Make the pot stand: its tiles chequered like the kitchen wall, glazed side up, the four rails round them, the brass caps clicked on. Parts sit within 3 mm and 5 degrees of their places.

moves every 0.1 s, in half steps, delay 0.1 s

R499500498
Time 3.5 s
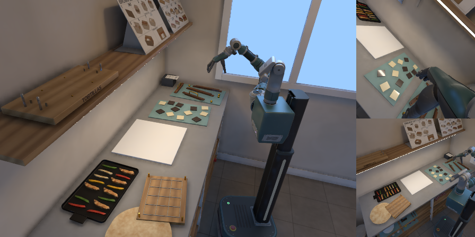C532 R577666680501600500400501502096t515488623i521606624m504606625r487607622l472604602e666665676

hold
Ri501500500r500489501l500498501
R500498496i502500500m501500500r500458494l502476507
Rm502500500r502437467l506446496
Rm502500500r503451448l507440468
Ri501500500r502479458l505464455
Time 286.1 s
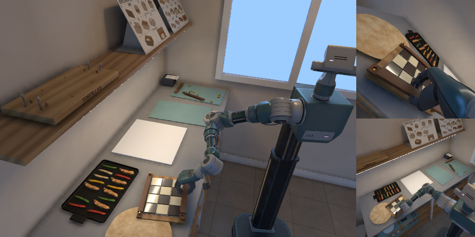C532 R518732460497600509401496512019t515529624i524562626m507563625r490542556l478541551e557680535

R503502501
R501500504
R502500499
R501502497
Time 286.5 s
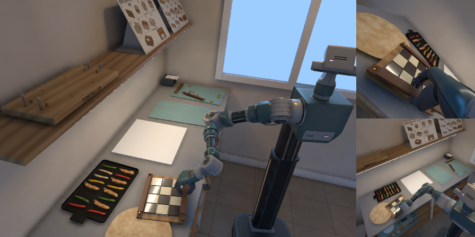C532 R518732460497600509401496512019t515529624i524562626m507563625r490542556l478541551e557680535

R501502497
R504502500
hold
hold
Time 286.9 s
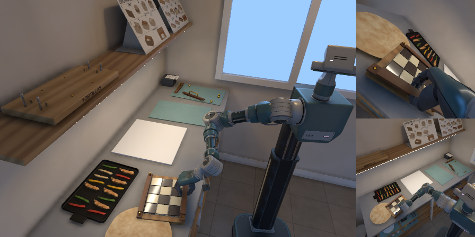C532 R518733459497600509401496512019t515529624i524562626m507563625r490542556l478541551e557680535

hold
hold
hold
hold
R501502502496498500500
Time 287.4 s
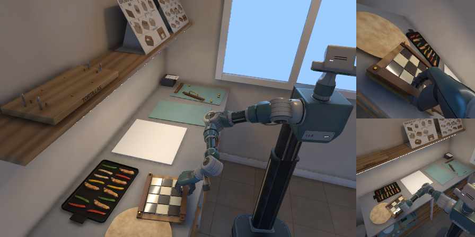C532 R518733459497600509401496512019t515529624i524562626m507563625r490542556l478541551e557680535

R501504502492498501500
R501504502
R503504501
R500504500497500499500
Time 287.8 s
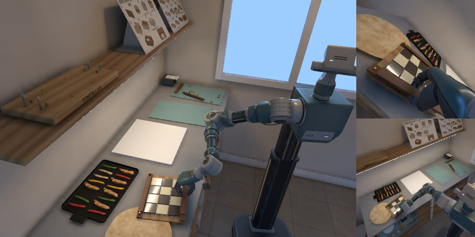C532 R518734460497600506401496511019t515529624i524562626m507563625r490542556l478541551e558681537

R500504500
R503504501498500501500
R504504500498502501500
R504504500496500501500
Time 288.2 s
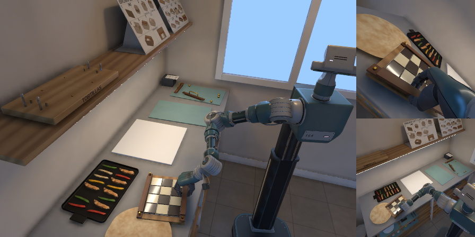C532 R518735460497600504401497512019t515529624i524562626m507563625r490542556l478541551e559682537

R503504503494500502500
R503506503494500500500
R503508501494500500500
hold
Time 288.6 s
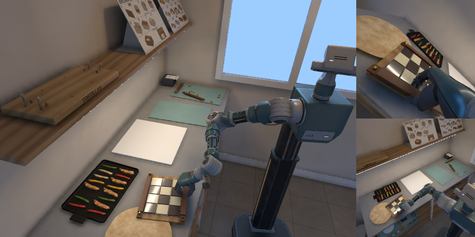C532 R518737460497600500401497512019t515529624i524562626m507563625r490542556l478541551e561683539

hold
hold
hold
hold
hold
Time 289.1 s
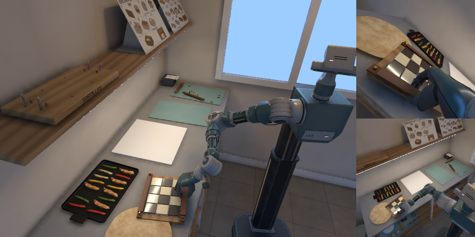C532 R518737460497600499401497512019t515529624i524562626m507563625r490542556l478541551e561683539

R503502501t502512497i499493498m499495498
Rt501500500i500499500m500499500
Rt500499500i500501500m500501500
Rt500499500i500502500m500502500
Rt500499500i500502500m500502500
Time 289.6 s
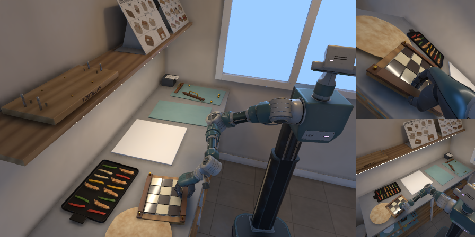C532 R518738460497600499401497512022t515527625i524563626m507564625r490542556l478541551e562683539

Rt500498500i500503500m500503500
Rt500494500i500508500m500506500r500500503l500499502
R502500499t500496500r500499504l500498505
Ri500504499r500497504l500499504
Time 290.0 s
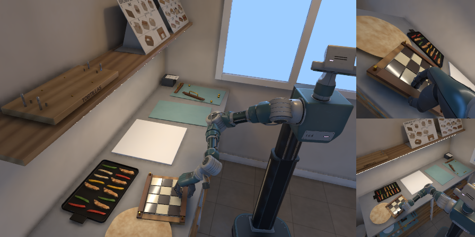C532 R518738460497600499401497512029t515524625i524568626m507568625r490542557l478541552e562683539

R500498500i500500499m499501500r500499505
R496490500i500500499m499501500r500499505l501500502
R489480500r500500504
R475472501500498500500l500500502e489484498
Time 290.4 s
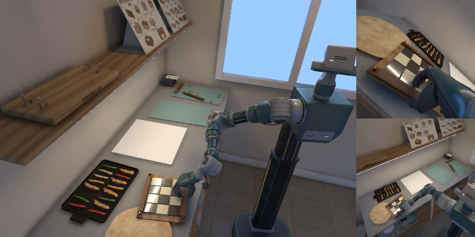C532 R517737460497600499401497512034t515522625i524571625m506571625r490540563l478540556e561683539

R460470502500494500500r500500502l500500502e487478499
R451468501500484500500r500500501
R449466502502472499500
R450466504501466497500
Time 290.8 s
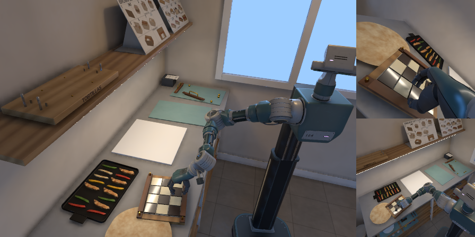C532 R510731460497600499400497506035t515522625i524572625m506572625r490540566l478540559e559679540

R451468501499466498500l501499501e496488508
R453468500499468498500e501502502
R454470502502470499500e497498497
R458472501500478500500
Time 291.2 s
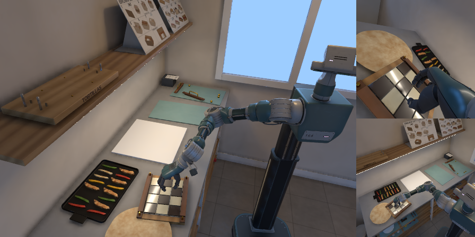C532 R499725460500600500402500481035t515522625i524572625m506572625r490540566l479539560e559677541

R462474501500488500500
R473478502
R483486500
hold
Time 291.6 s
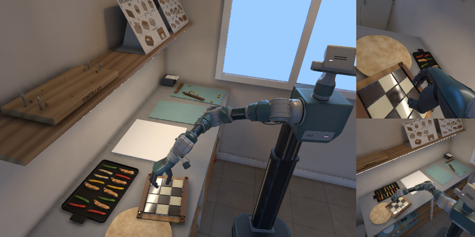C532 R491720460501600500404501471035t515522625i524572625m506572625r490540566l479539560e557674540

R500498500
hold
hold
B499499498
B495497492
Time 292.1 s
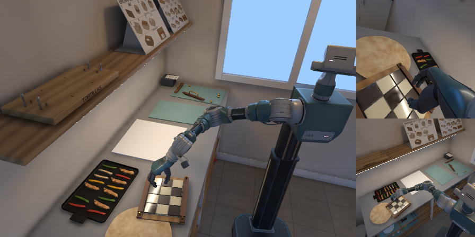C532 R489719460500600500404500471035t515522625i524572625m506572625r490540566l479539560e556674540

B489493483
B483488473
R500498506 B477484464
B472480455
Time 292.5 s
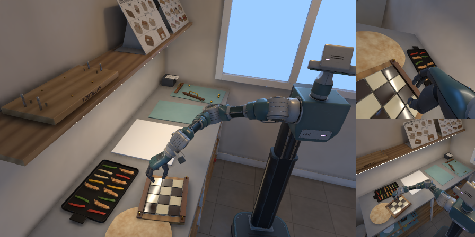C532 R485719472500600500403500475035t515522625i524572625m506572625r490540566l479539560e555674549

B467478448
B463475441
B459473434
B455471428
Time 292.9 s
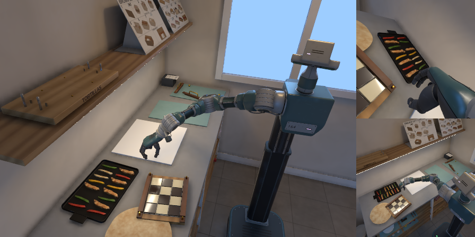C532 R473719508501600500401501488035t515522625i524572625m506572625r490540566l479539560e553674579

B452470424
B449468422
B448467419
B447467418
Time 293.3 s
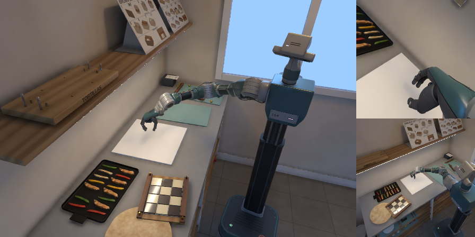C532 R466719570501600500400501510035t515522625i524572625m506572625r490540566l479539560e560674624

B447467417
B448468419
B450469421
B452470425
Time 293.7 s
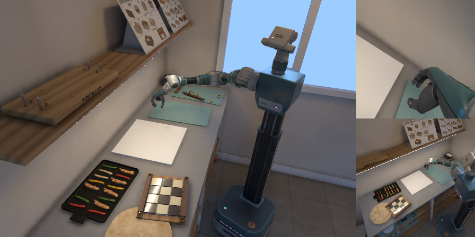C532 R476719650501600500407501536035t515522625i524572625m506572625r490540566l479539560e578674671

B455471429
B459473434
B463475441
B468478448
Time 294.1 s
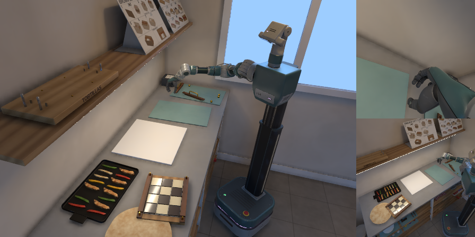C532 R499719709500600499417501555035t515522625i524572625m506572625r490540566l479539560e603674707

B473481456
B478485464
B483489473
B489493483
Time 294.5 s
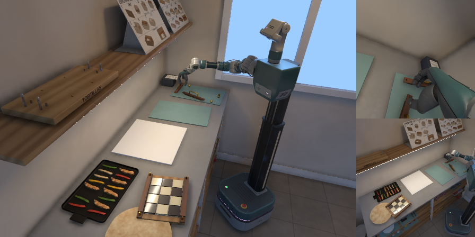C532 R518719740500600499424500565035t515522625i524572625m506572625r490540566l479539560e623674727

B496496492
hold
hold
hold
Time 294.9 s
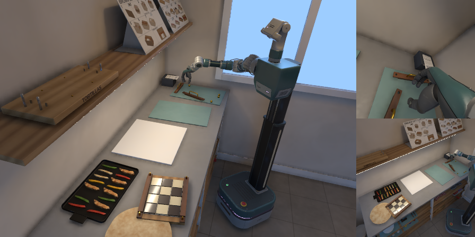C532 R526718750500600500427500569035t515522625i524572625m506572625r490540566l479539560e628674731

hold
hold
hold
hold
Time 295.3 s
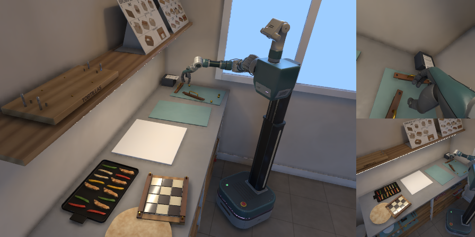C532 R525719750500600500427500569035t515522625i524572625m506572625r490540566l479539560e628674731

hold
R495500508
R488504519
R483506530500492500500
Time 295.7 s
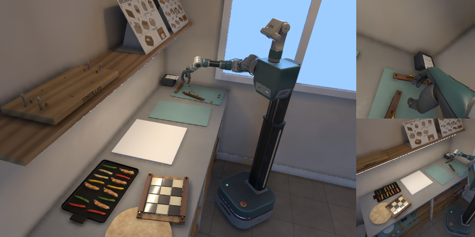C532 R525719751500600500427500569035t515522625i524572625m506572625r490540566l479539560e627674731

R479508536500484500500
R476508539501474502500
R475508541501470502500
R477508541501470502500
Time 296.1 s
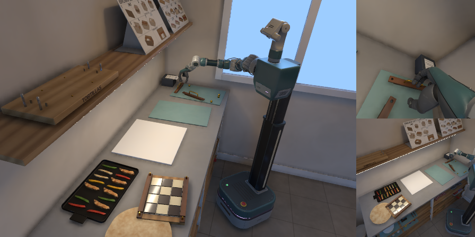C532 R520721758501600499420501560035t515522625i524572625m506572625r490540566l479539560e623672732

R477506536503472501500
R481506530503474501500
R484504527501478502500e466486500
R487504522500484500500e465488498
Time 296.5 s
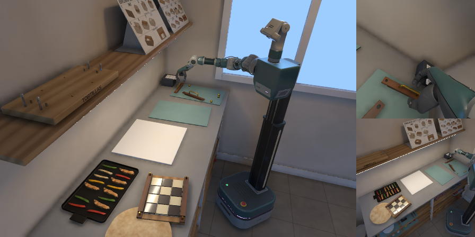C532 R515723767500600500409500542035t515522625i524572625m506572625r490540566l479539560e617670732

R490504519500490500500e467490497
R490502514501494502500
R494500513
R496500508
